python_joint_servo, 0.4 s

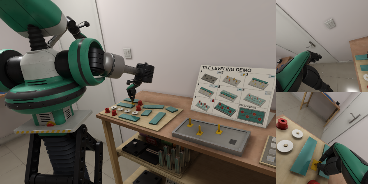R joints 60 40 -71 61 -82 48 131, 584 -205 899, 1 1 -100, 58 82 2, 0, tips 15 38 124, 16 53 126, 6 43 74, -10 41 66, -22 39 59. L joints 86 19 -50 87 48 -106 47, 548 61 1295, 0 0 -100, -100 0 0, 96, tips 15 12 123, 21 -106 124, 4 -106 125, -13 -107 122, -28 -104 102. Torso joints 374. Base. Camera -705 -555 1412, 92 21 -33, 18 -97 -13
right.servo_j([1.041, 0.690, -1.247, 1.069, -1.424, 0.832, 2.294])
right.gripper.move(0.000)
right.move_thumb(0.015, 0.038, 0.124)
right.move_index(0.016, 0.053, 0.126)
right.move_middle(0.006, 0.043, 0.074)
right.move_ring(-0.010, 0.041, 0.066)
right.move_little(-0.022, 0.039, 0.059)
left.servo_j([1.500, 0.335, -0.868, 1.522, 0.829, -1.853, 0.823])
left.gripper.move(0.096)
left.move_thumb(0.015, 0.012, 0.123)
left.move_index(0.021, -0.106, 0.124)
left.move_middle(0.004, -0.106, 0.125)
left.move_ring(-0.013, -0.107, 0.122)
left.move_little(-0.028, -0.104, 0.102)
torso.move(0.374)
base.move(0.000, 0.000, 0.000)

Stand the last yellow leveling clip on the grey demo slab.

right.servo_j([1.053, 0.702, -1.248, 1.092, -1.430, 0.841, 2.315])
right.move_thumb(0.016, 0.048, 0.120)
right.move_index(0.018, 0.043, 0.122)
right.move_middle(0.006, 0.044, 0.070)
right.move_ring(-0.010, 0.041, 0.061)
right.move_little(-0.021, 0.039, 0.056)
